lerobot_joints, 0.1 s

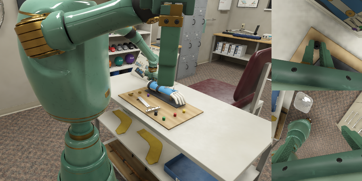R joints 109 -15 68 91 9 153 34, 397 -436 535, 0 0 -100, 0 -100 0, 110. L joints 54 73 -105 55 128 -48 55, 287 654 27, -1 1 -100, 94 -35 -1, 14. Torso joints 441. Base. Camera 397 -725 620, -15 89 -42, 98 18 3
{"right_j1.pos": 108.7, "right_j2.pos": -15.5, "right_j3.pos": 68.4, "right_j4.pos": 91.0, "right_j5.pos": 9.0, "right_j6.pos": 152.8, "right_j7.pos": 33.8, "right_grip.pos": 100, "left_j1.pos": 54.0, "left_j2.pos": 73.3, "left_j3.pos": -105.2, "left_j4.pos": 55.4, "left_j5.pos": 128.0, "left_j6.pos": -48.3, "left_j7.pos": 54.6, "left_grip.pos": 13, "t1.pos": 441.4, "forward.pos": 0.0, "left.pos": 0.0, "turn_left.pos": 0.0}

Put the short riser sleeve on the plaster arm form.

{"right_j1.pos": 108.7, "right_j2.pos": -15.5, "right_j3.pos": 68.4, "right_j4.pos": 91.0, "right_j5.pos": 9.0, "right_j6.pos": 152.8, "right_j7.pos": 33.7, "right_grip.pos": 100, "left_j1.pos": 57.1, "left_j2.pos": 77.3, "left_j3.pos": -104.7, "left_j4.pos": 60.9, "left_j5.pos": 124.3, "left_j6.pos": -50.7, "left_j7.pos": 55.1, "left_grip.pos": 7, "t1.pos": 441.4, "forward.pos": 0.1, "left.pos": -0.1, "turn_left.pos": 0.0}
